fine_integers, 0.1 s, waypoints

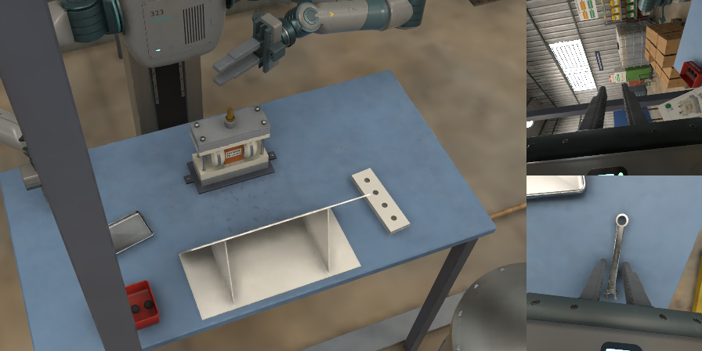R 412 -437 893, 0 0 -100, -3 -100 0, 32. L 518 -27 1325, 35 -94 0, 0 0 -100, 30. Base. Camera 1532 -394 2420, -53 26 -81, 39 92 3
41178,-43661,89318,-31388,525,14,3201,51828,-2677,132530,-3738,20284,-20236,3002,0,0,0

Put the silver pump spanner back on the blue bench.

41178,-43661,89918,-31397,523,4,3202,51777,-2644,132550,-3764,20246,-20205,7002,-5,2,1
